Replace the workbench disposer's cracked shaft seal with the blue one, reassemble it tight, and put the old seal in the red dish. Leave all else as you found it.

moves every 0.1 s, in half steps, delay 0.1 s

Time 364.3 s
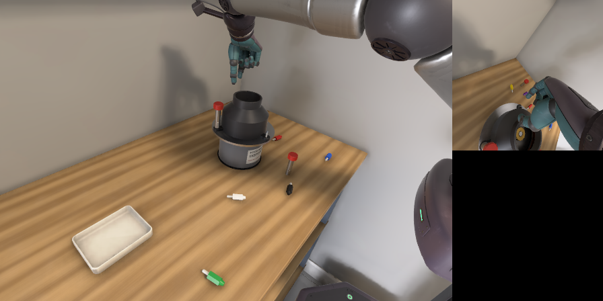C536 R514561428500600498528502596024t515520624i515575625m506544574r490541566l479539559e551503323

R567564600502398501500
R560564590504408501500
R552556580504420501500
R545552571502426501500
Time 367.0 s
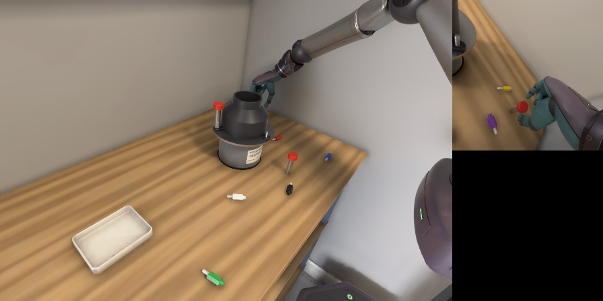C536 R540600472500600500405500531024t515520624i515575625m506544574r490541566l479539559e599502398

R501508498
hold
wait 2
Rt500511500i500488500
hold
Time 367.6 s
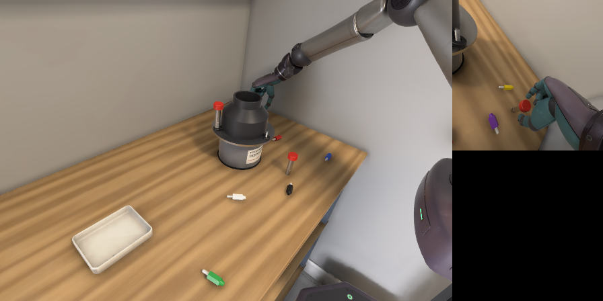C536 R540602471499600500405500531024t515520624i515575625m506544574r490541566l479539559e599503399

Rt500511500i500488500
Rt500502500i500498499
Rt501504499i501493498r500500499
Rt501511497i502487496m500500497r500500497l500500497
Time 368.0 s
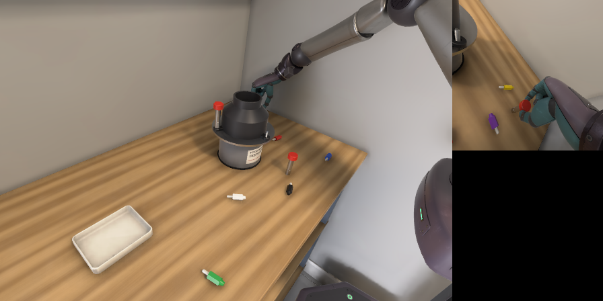C536 R540602471499600500405500531012t515527625i515566626m506544574r490541566l479539559e599503399

Rt502516495i503483495
Rm500500497r500500497l501500497
R501486498t501517495i502483495m500500497r500500497l501501498
R501464498i502483495m500500497l501501498
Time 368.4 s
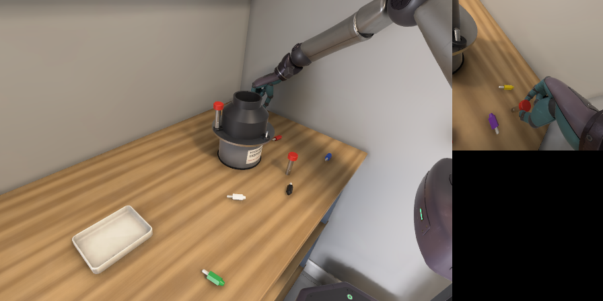C536 R540602471500600500405500531011t515528624i516564625m506544571r490541563l479539556e599503399

R496440486502486499500m500500497r500500497l500500498
R490422468502464499500m500500497l500500498
R479416443500438500500m500500497r500501497l500500498
R473414426500418500500
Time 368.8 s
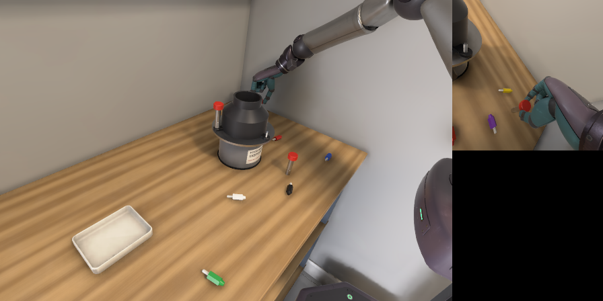C536 R539594469500600501403500523011t515528624i515564625m506544568r490540560l479540554e600499396

R468416415500404500500m500500497r500501497l500501498
R467416412500398500500
R466418410498396499500e468518498
R466418410498396499500m500501498r500501499l500501499e455524495
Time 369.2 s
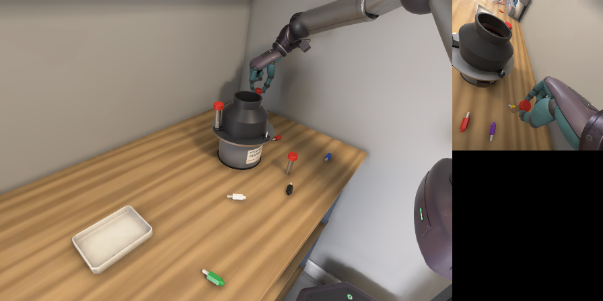C536 R534579456499600501405500469011t515528624i515564625m506544564r490542557l478541552e600497395

R466418410498396499500
R466418410500398500500
R471440419499408498500
R477476436498428499500
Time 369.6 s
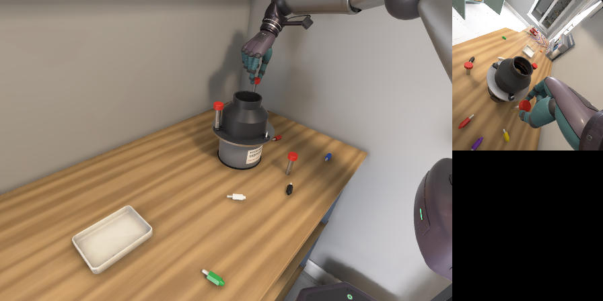C536 R528564440499600501442500418012t515528624i515564625m506545562r490542556l478542551e592500394

R487512456498452499500
R494536477
R499536490
R501524498
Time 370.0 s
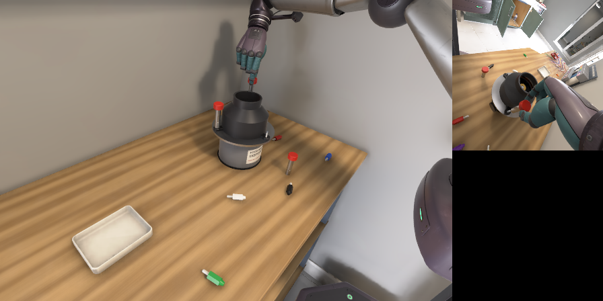C536 R525564431500600500474500404012t515528624i515564625m506545562r490542556l478542551e585504392

hold
hold
hold
R503504497
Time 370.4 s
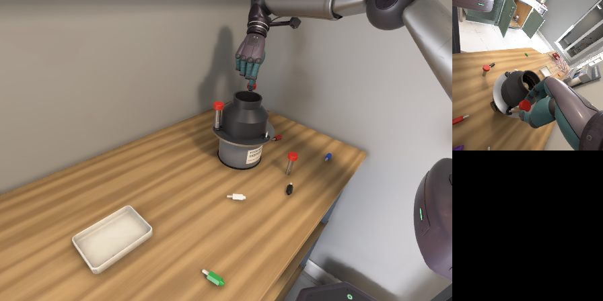C536 R525567431500600500474500403012t515528624i515564625m506545562r490542556l478542551e585505393

R503512497
R503516497
R502518499
R502520499
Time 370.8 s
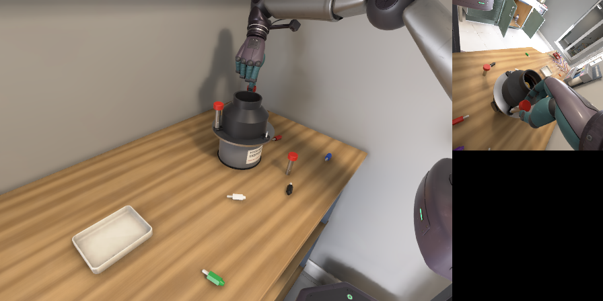C536 R525569431500600500474500403012t515528624i515564625m506545562r490542556l478542551e585505393

R502520499
R502514499
hold
hold
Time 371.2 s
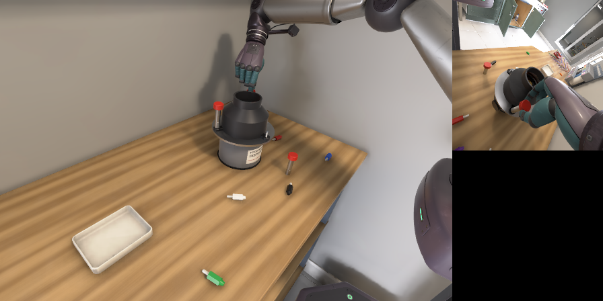C536 R525572431500600500474500403012t515528624i515564625m506545562r490542556l478542551e585506393

R502500499500510500500
R502500499500526500500
R502500499500560500500
R502500499500592500500
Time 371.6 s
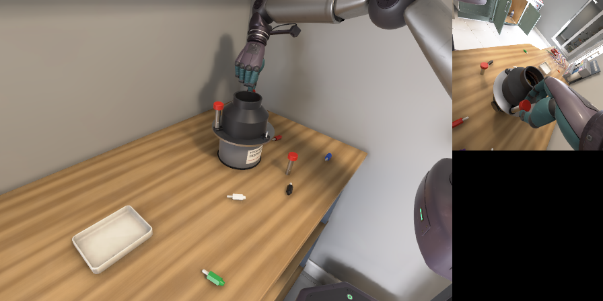C536 R525572431500600500465500406011t515528624i515564625m506545562r490542556l478542551e586505393

R501500498501614502500e555398451
R501500498501622502500
R502500499501622502500
R502500499500622500500
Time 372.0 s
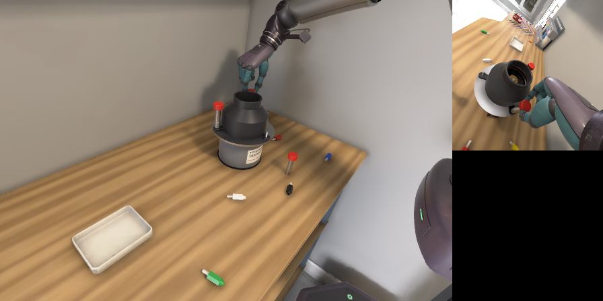C536 R525572431500600500413500450012t514528624i515564625m506545562r490542556l478542551e595489386

R502500499502622499500
R502500499502622499500
R501502498502614499500
R501502498502608499500
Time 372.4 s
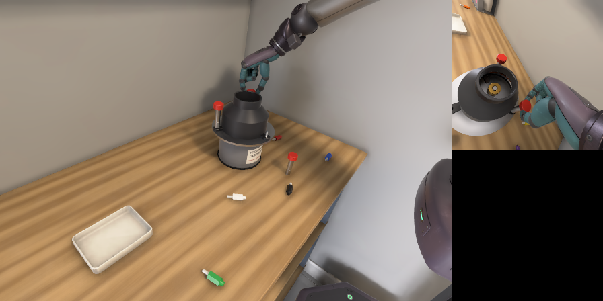C536 R525572431500600499403500523011t514528624i515564625m506545562r490542556l478542551e598475371

R501502498502600499500e421488394
R501502498502594499500
R501502498502588499500
R501504498501590498500
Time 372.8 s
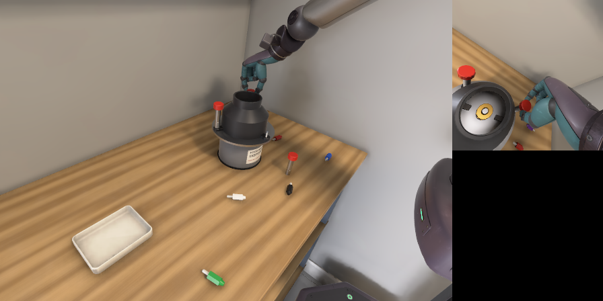C536 R525572431499600499435500576011t514528624i515564626m506545562r490542556l478542551e587472353

R501502498501594498500e358592365
R501500498501602498500
R499500498501610498500
R499500498501618498500
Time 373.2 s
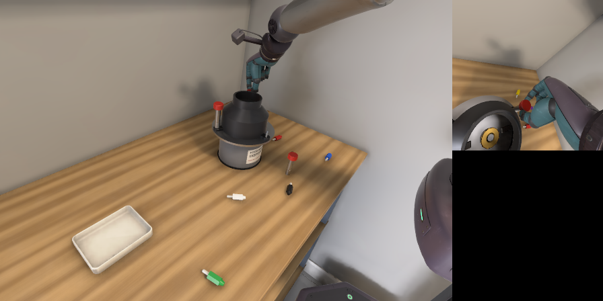C536 R525573431498600499489500599011t515528624i515564626m506545562r490542556l478542551e564485330

R499500498501620498500
R499500498499622496500
R499500498499622496500
R501500498497622497500e473588604
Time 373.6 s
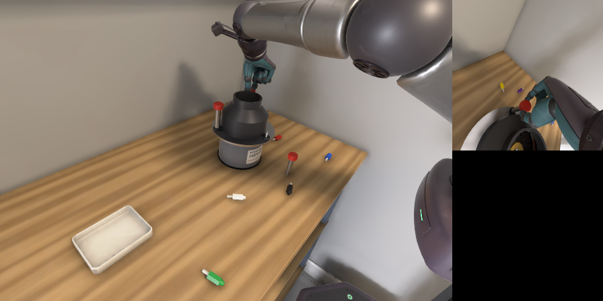C536 R525572431498600501551501586011t514528624i515564626m506545562r490542556l478542551e548509325

R501502496498622499500
R501502496498602499500
R501500496498564499500
hold
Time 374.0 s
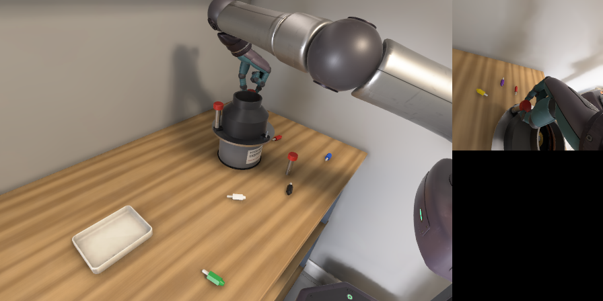C536 R525572432499600501597501524011t513528624i515564626m506545562r490542556l478542551e545521343

R501500496498506499500
hold
hold
R501500498498494501500t501509498i501490498
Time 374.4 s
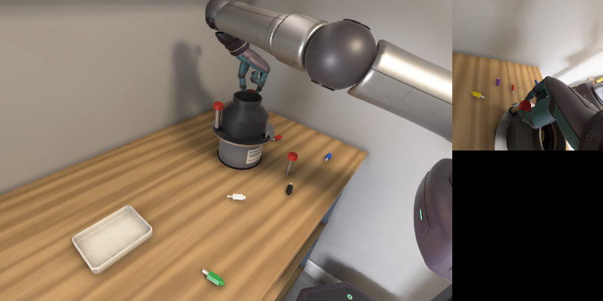C536 R525572431500600501598500518011t514528624i515564626m506545562r490542556l478542551e545523348

R501500498498482501500t500501500i500499500
R499500498500448500500t500498500i500502500
R499500498500412500500t499496500i500504500e492470399
R501498498500386500500t499493500i500506499m500500502r500499502l500499501
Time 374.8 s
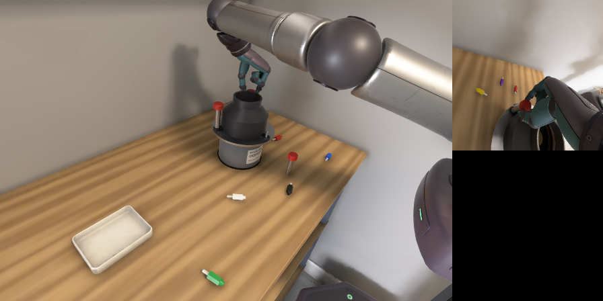C536 R525573431499600500593501536014t515527624i515567626m506545562r490542556l478542551e545521344

R504496499502376499500t500495500i500505499m500498507l500498504
R504496499502376499500t501498500m500498508r500498506l501497504
R504498501502376499500i500501500m500498508l501499505e551396448
R504498501502376499500m500500505
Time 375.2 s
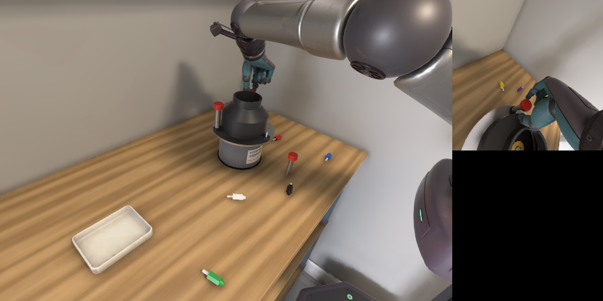C536 R524573431499600499544501590021t515522624i515573625m506543569r490541560l478539554e547510325

R506500500502376499500i500499500m500500502r500500502l500500502
R504500499502384499500m500501502r500500502l500500502
R504498499502394501500r500500502
R502496499502402501500r500500502l500500502
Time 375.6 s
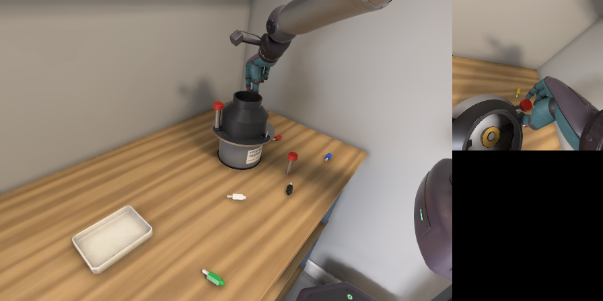C536 R525573431501600498472502596020t515523624i515572625m506543573r490540564l478539558e563486330

R502492499503408503500m500500501r500500502
R500490500503410503500
R501490502501404502500l501500501e605484617
R501490502501394502500e585506612
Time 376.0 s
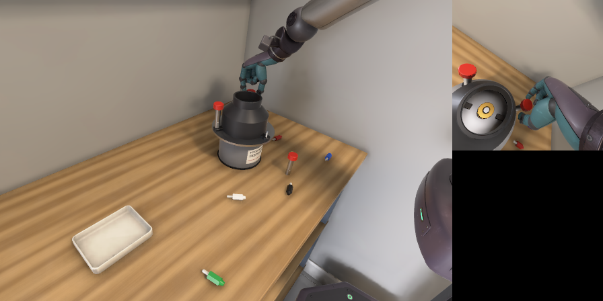C536 R525573431501600500425501566020t515523624i515572625m507543574r490540566l478539559e585472352

R501492502501384502500e561526608
R502494501499378504500e539544603
R502494501499376504500
R502496501499376502500
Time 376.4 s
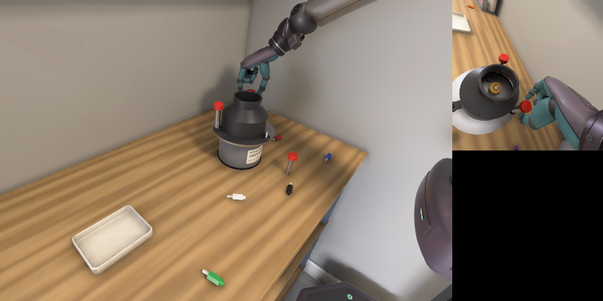C536 R524572431501600501400501501020t515523624i515572625m507543574r490540566l479539560e597475370

R502498501499374502500
R504498501498374501500
R506498500498376501500
R506498500499376498500
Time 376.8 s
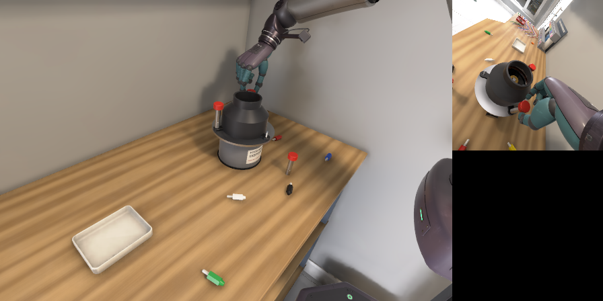C536 R524572431500600501428500431020t515523624i515572625m507543574r490540566l479539560e595489386

R504498499499400498500
R503500497499440498500
hold
hold
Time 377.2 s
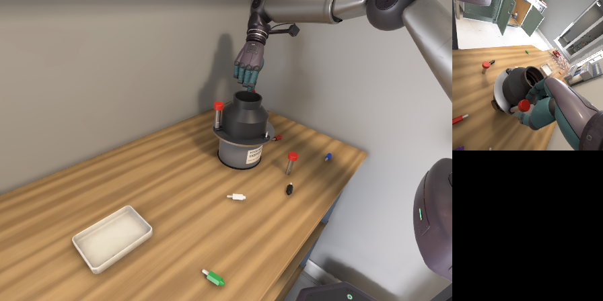C536 R525572431500600500473500404020t515523624i515572625m507543574r490540566l479539560e586505393

R502498499
hold
hold
hold
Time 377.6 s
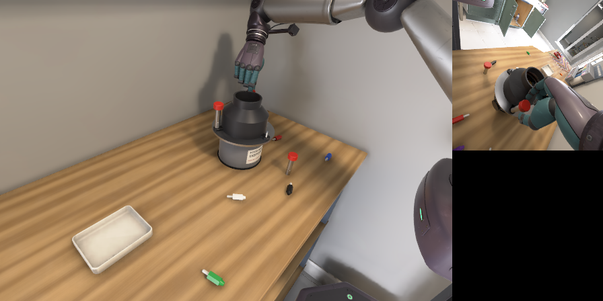C536 R525572431500600500474500403020t515523624i515572625m507543574r490540566l479539560e585506393

Rt500511500i501489500
R503498497500502500500
Rt500510500i501489500
R501498498500506500500t500503499i500498499
R501500498500514500500t501510497i501491497m500500497r500500497l500500498
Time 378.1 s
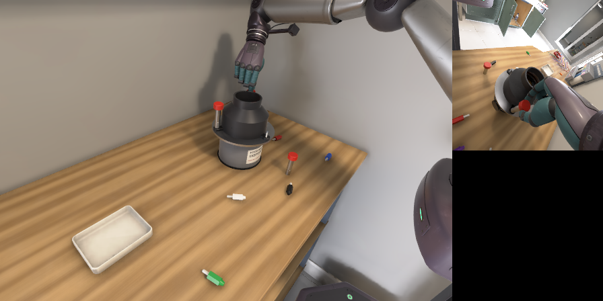C536 R525572431500600500474500404012t515528625i515566626m507543574r490540566l479539560e585506393

R502500499500528500500t502516494i502486494
R502498499501564502500i502486495m500500497r500500497l501500497e536438480
R501498498501600502500t503519495i503483495m500500497r500500497l501500497
R503496497501624502500m500500497r500500497
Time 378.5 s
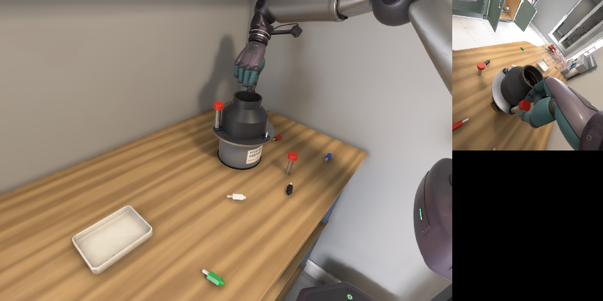C536 R525572431500600500457500410011t514528624i515565625m507543571r490540563l479539558e588501392

R503496497501632502500m500500497r500500497l500500498
R501498498500632500500m500500497r500500497l500500498
R501498498500634500500
R501498498500634500500t505518495m500500497r500501497l500501498e492432399
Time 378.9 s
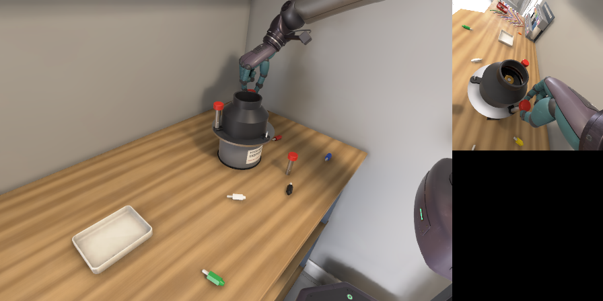C536 R525572431500600500406500467010t513529624i517565625m507543568r491540560l479540555e598482381

R501500498502630501500
R501500498502618501500
R501500498502602499500t506518495i501483495m500501498r499501499l500501498
R501500498502592499500
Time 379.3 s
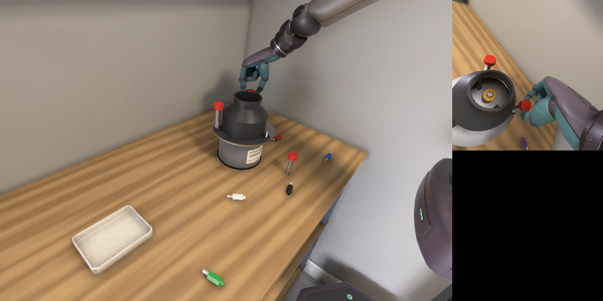C536 R525572431500600499411500545010t514529624i516565625m507543565r491541557l479540553e595472363

R501500498502588499500
R499500498502588499500m500501499r500501499
R499500498501590498500e361580369
R499500498501602498500t501517494r500502499
